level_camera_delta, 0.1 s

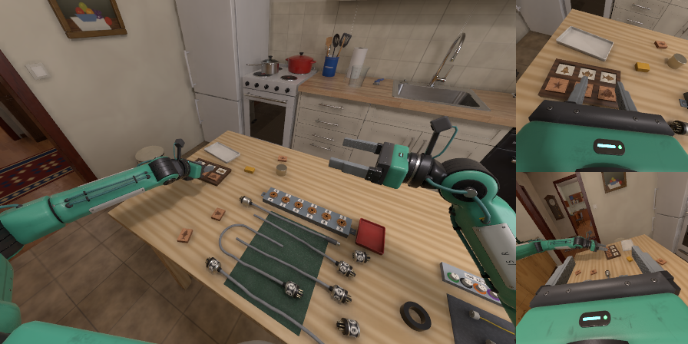R 197 247 363, -83 7 56, 56 8 82, 110. L -222 489 613, 36 52 77, 90 0 -43, 53. Camera 571, 0 65 76, 100 0 0

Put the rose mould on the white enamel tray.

R500500500500500500500 L508517508498501501500
